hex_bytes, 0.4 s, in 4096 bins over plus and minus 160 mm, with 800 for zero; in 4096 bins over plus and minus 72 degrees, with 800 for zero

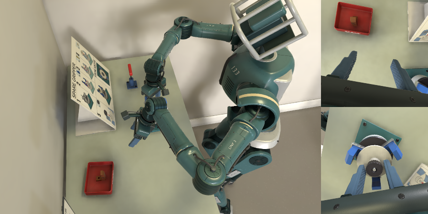R -35 999 862, -1 100 1, -66 0 -75, 38. L -114 951 640, -45 89 1, 3 0 100, 70. Base. Camera 2006, 0 77 64, 100 1 0

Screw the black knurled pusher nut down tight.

7FD8007FF7FA80C486D8E8008008008008008005CD800800800
